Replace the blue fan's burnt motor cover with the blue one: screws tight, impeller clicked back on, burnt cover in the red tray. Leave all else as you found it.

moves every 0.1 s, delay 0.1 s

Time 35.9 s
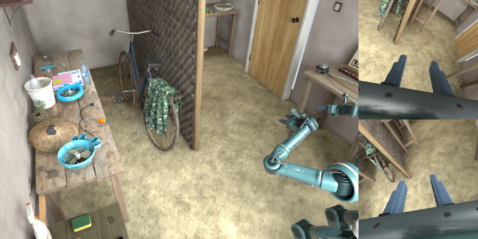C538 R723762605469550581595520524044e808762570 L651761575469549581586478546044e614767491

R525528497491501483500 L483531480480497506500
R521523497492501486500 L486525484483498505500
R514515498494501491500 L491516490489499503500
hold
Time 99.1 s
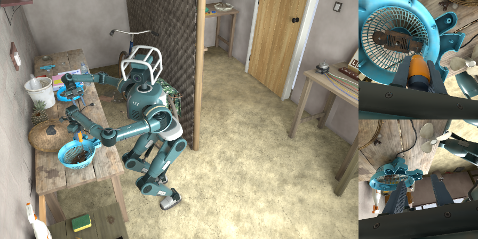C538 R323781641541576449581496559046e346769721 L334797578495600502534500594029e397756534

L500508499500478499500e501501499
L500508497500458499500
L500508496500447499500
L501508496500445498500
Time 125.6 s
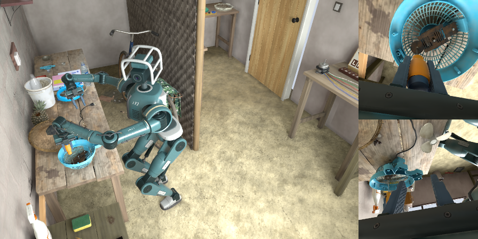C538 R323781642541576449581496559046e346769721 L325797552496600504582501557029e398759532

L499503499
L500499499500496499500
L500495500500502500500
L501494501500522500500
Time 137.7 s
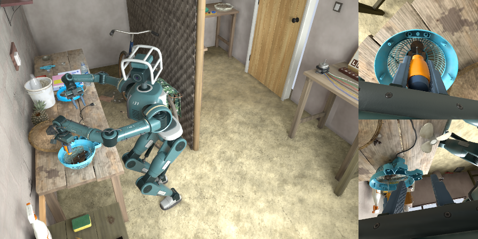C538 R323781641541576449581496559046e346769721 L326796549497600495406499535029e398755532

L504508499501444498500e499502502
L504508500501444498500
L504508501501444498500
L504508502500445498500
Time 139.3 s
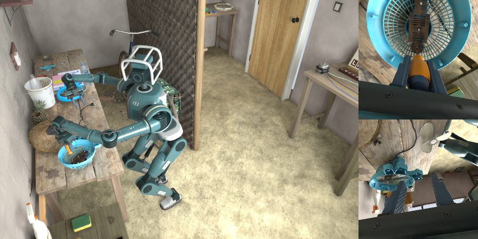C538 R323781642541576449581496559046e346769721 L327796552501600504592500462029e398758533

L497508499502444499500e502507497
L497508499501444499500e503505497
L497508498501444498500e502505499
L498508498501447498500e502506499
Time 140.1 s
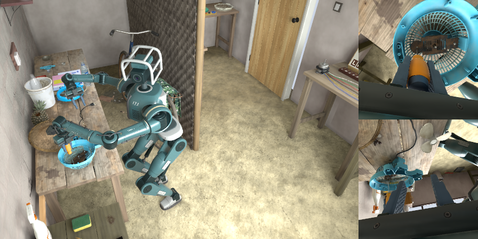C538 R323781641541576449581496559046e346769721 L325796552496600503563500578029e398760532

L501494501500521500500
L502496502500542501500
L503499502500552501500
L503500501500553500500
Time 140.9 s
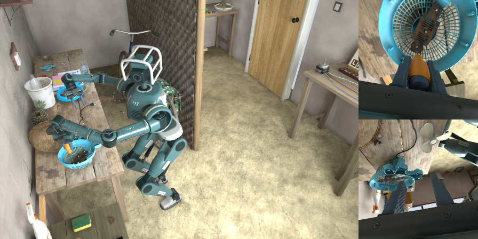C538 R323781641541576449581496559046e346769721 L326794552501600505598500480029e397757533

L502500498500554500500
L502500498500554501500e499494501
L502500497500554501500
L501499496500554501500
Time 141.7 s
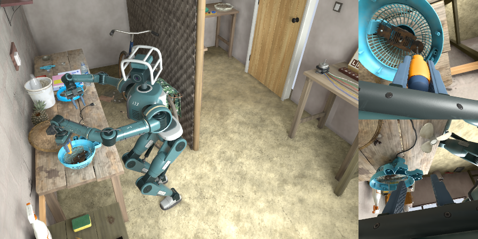C538 R323781641541576449581496559046e346769721 L328795550505600499477500403029e397755534

L498500497500554501500
L497500498500554501500
L497500498500554500500e501497499
L497500499500554500500
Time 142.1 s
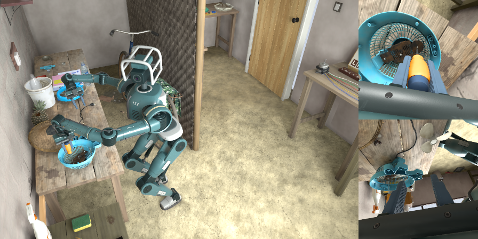C538 R323781641541576449581496559046e346769721 L327795549502600496414499449029e397754533

L496499499500554501500
L496500500500554501500
L497500501500554501500e501496497
L497500502500554501500
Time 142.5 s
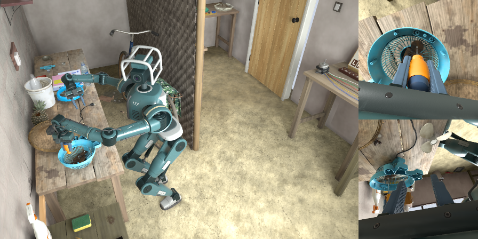C538 R323781641541576449581496559046e346769721 L325795549499600495403500526029e398754533

L498499503500554501500
L498500503500554500500
L498500503500554500500
L499500503500551501500
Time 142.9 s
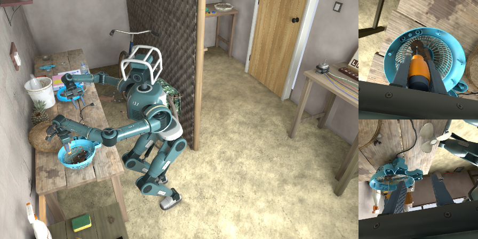C538 R323781641541576449581496559046e346769721 L324795550496600498451500587029e398753532

L500500502500532501500
L500500501500512500500
hold
hold
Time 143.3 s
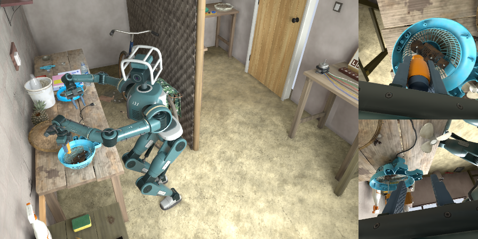C538 R323781641541576449581496559046e346769721 L324795551495600500498500600029e398754532

L500501499
L500503499
L500505500
L500506500e501499499
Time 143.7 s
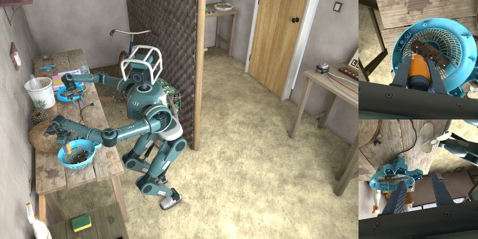C538 R323781641541576449581496559046e346769721 L324795550495600500498500600029e398754532

Re500500500 L501506500
L501508499500496500500
L501508498500477500500
L501508497500456499500
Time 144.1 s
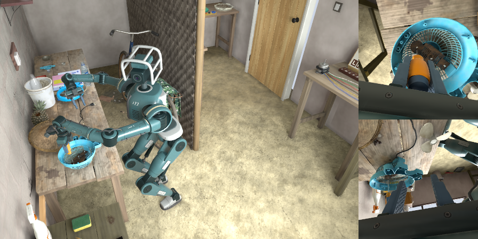C538 R323781641541576449581496559046e346769721 L324796551494600500492500600029e399754531

L502508496500446498500
L502508497501448498500
L502508498501466499500
L501508499500486499500
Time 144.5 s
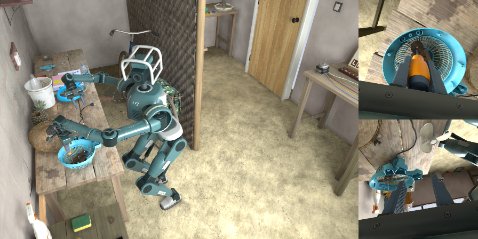C538 R323781642541576449581496559046e346769721 L325796549495600497434500575029e399754531

hold
hold
L502508498500477499500
L503508498501455499500
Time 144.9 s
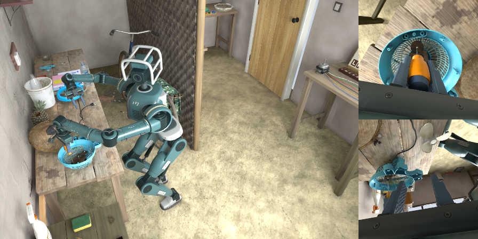C538 R323781642541576449581496559046e346769721 L325796549496600496424499565029e399755531

L504508498501445498500e498501502
L504508499500444498500
L504508500500445498500
L504508500501445498500
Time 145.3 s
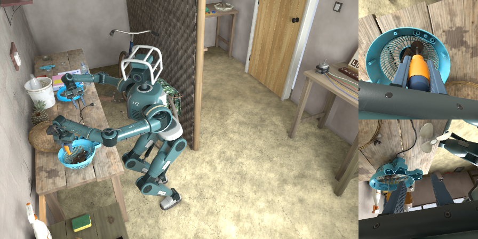C538 R323781641541576449581496559046e346769721 L326796549499600495400499503029e398754532

L504508501501445498500
L504508502500445498500
L503508502500445498500e499504502
L502508502501444498500e498503502
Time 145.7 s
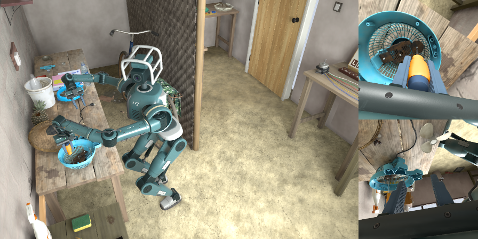C538 R323781641541576449581496559046e346769721 L327796549502600496427499432029e398756533

L502508503501444498500e499506501
L501508503501444498500e500507500
L501508503501445498500e500506500
L500508503501445498500e500506500
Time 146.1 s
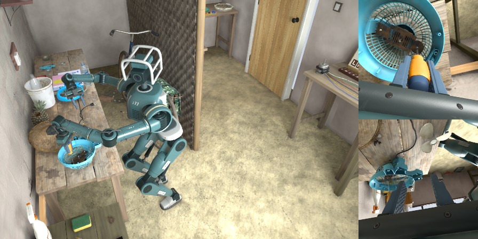C538 R323781642541576449581496559046e346769721 L328796551504600499498499400029e397756533

L499508503501445498500e500506500
L499508502501444498500
L498508502501444498500
L498508501501445498500
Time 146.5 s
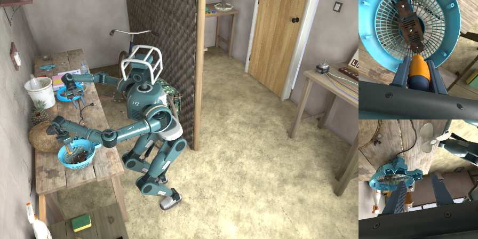C538 R323781642541576449581496559046e346769721 L328796552503600503569500428029e397757533

L497508501501445498500
L497508500501444498500
L497508499501444499500e502506497
L498508499501445499500e501505497
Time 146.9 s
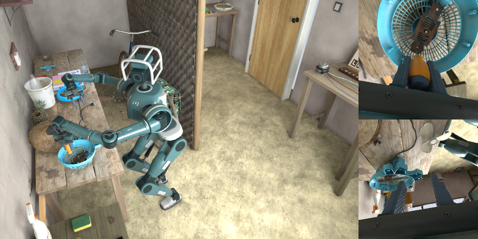C538 R323781642541576449581496559046e346769721 L326796553499600504600501499029e397759533

L498508498501445499500e501504497
L498508498501449498500
L498508498501467499500
L500508499500487499500
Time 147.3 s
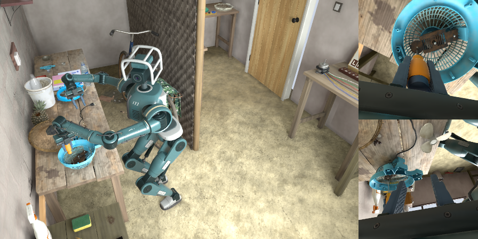C538 R323781642541576449581496559046e346769721 L325796552496600503568501574029e398760532

hold
hold
L500504499
L500499500
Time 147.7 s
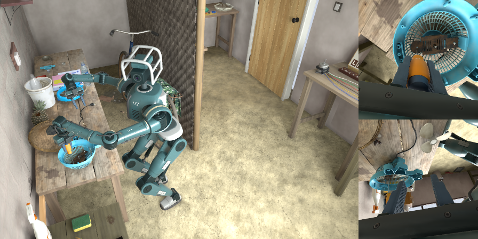C538 R323781642541576449581496559046e346769721 L325796552495600503564501577029e398760532

L500487500
L500473500
L501459500
L503453498
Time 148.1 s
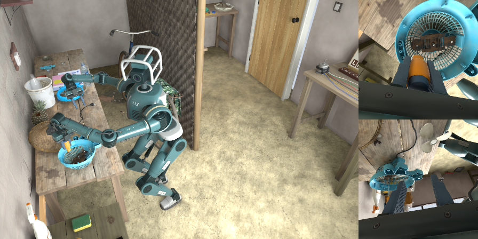C538 R323781641541576449581496559046e346769721 L325788552496600503564500577029e397757533

L513456490497501503500e512474487
R500501497501501500528 L525466480493502507500e526477466
R503504482505506500500 L535481472491502509500e541482453
R505508467509511501500 L540492469491502509500e547492453
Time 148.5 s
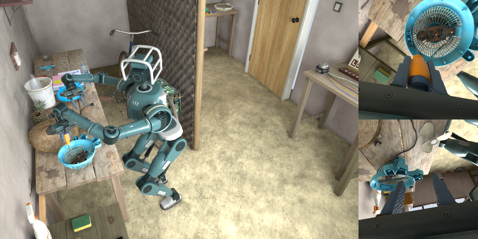C538 R323781640540576449582495558053e346769721 L332772546489599496565510576029e402746528

R507511457512514501500 L542497468490503509500e548501458
R507511452512516501500 L543497468489503509500e550505463
R507511450512517502500 L542497468489503509500e552504468
R507512450512517503500 L542497467489502509500e553505473
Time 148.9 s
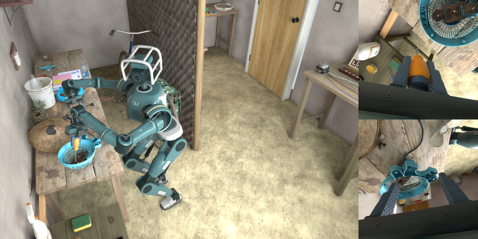C538 R325786621529585456592488538074e339771709 L350770532474595482565531570029e422745509

R507512451511518503500 L542496467489502509500
R507511451510519503500 L542496468489502509500
R507511451509519503500 L542495468489502509500
R507511451509519503500 L542495468488502509500
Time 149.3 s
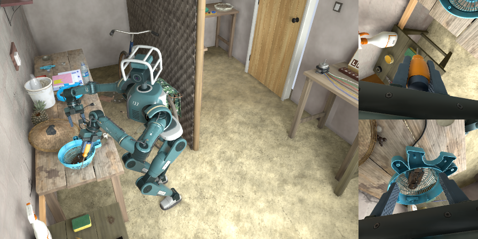C538 R328791600515592465599488510074e331771689 L368768518460586469561550561029e446748499

R507511451508519504500 L542495468488502508500
R507511452508519505500 L541495469489502508500
R507514454507518505500 L536495474490502507500
R506518458506517504500e508496453 L528496480492501505500
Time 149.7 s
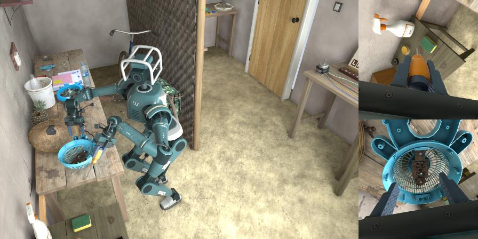C538 R331796579501597475598494481074e329769666 L385766504448574457555567549029e473752497

R504526469503512503500e508503468 L515498489496500503500
R502532481501508502500e506509483
R500531492
R500524498500501500500
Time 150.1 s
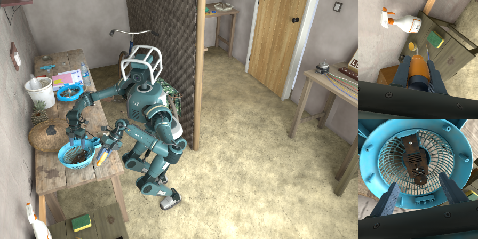C538 R332809567493598480594500465074e333772651 L390765500445569453553572545029e486754499

R500512501 L500500500
R500504501
hold
hold
R498509498
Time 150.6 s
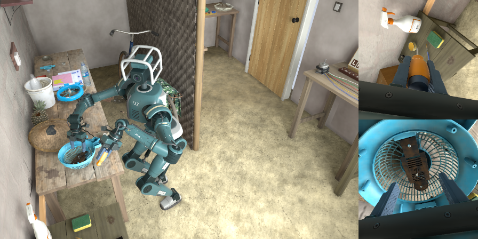C538 R332812567493598480594500465074e333773651 L390765500445569453553572545029e486754499

R497518496
R496526494
R496528494
R497526496
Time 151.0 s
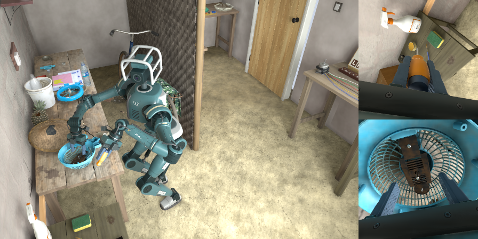C538 R331820565493598481594500465074e334778650 L390765500445570453553572545029e486754499

R499521498
R500515499
R500511500
R500506500
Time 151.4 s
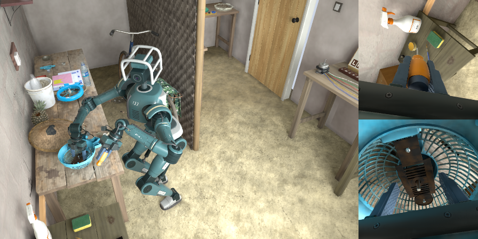C538 R330828564493598481594500465074e335781650 L390765500445570453553572545029e486754499

hold
hold
hold
R500500500500499500494
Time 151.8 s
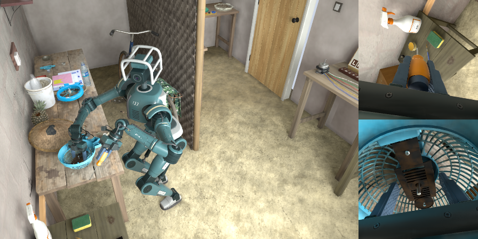C538 R330829564493598481594500465074e335781650 L390765500445569453553572545029e486754499

hold
R500500501500500500494
hold
R500500500500500500494
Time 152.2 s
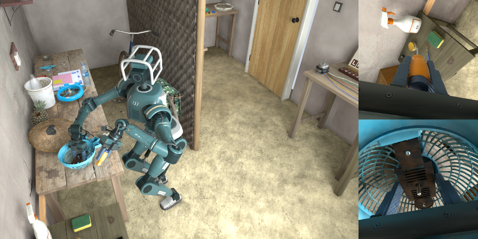C538 R330829565493598480594500466062e335781650 L390765500445570453553572545029e486754499

hold
R500500499500500500494
hold
R500500500500500500494
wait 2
R500499499
R500498499
R500496499
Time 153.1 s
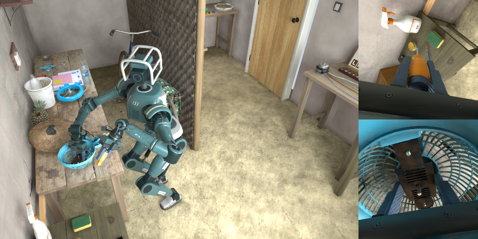C538 R330829565493598481594500466058e335781650 L390765500445569453553572545029e486754499

R500495500
R500494500
R500494501
R500494501
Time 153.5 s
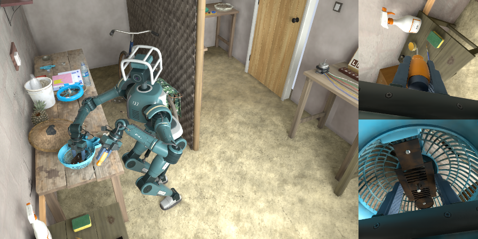C538 R330827564493598480594500466058e335781650 L390765500445569453553572545029e486754499

R500495500
R500497500
hold
hold
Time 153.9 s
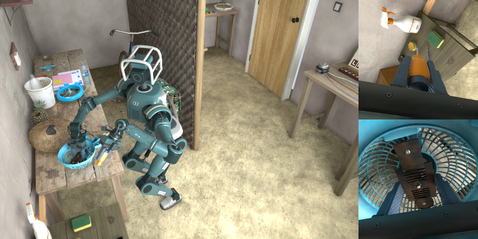C538 R330825564493598481594500466058e335780650 L390765500445570453553572545029e486754499

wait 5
R500497500
R500493500
R500486500
R500480500
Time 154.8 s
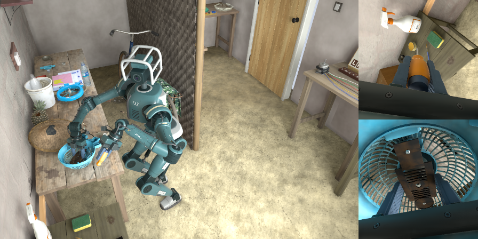C538 R330824564493598481594500466058e335779650 L390765500445570453553572545029e486754499

R500473500
R501468500e496481499
R505466501500499500500
R512469503500498500500
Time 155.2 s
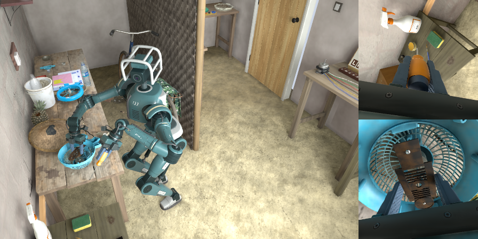C538 R330813564493598480594500466058e333774649 L390765500445570453553572545029e486754499

R530481505500495500500
R545492507501493500500
R553500508501491500500
R555502509500491500500
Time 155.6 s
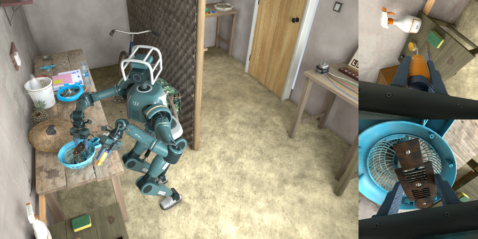C538 R342804566494598480596500472058e333770648 L390765500445570453553572545029e486754499

R555502509500491499500
R555502509500491499500
R554506508500491500500
R549512508500492500500
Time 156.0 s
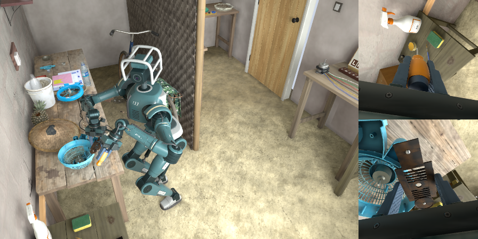C538 R366805569497598479599500485058e335773645 L390765500445570453553572545029e486754499

R531528505501495499500e506513494
R512544501500498499500
R502549500
R500544500
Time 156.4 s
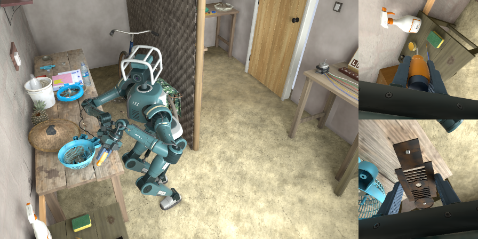C538 R380816571498598479600500493058e338779642 L391765500445570453553572545029e486754499

R499537500
R500531500
R500523500
R500516500
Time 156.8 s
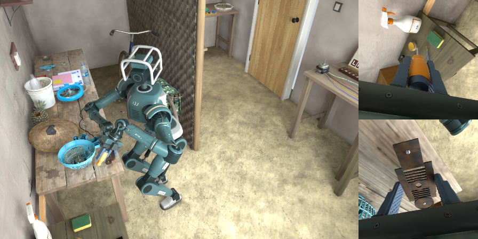C538 R380833571499598479600500493058e340788645 L390765500445570453553572545029e485754499

R500508500
hold
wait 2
R500501500
hold
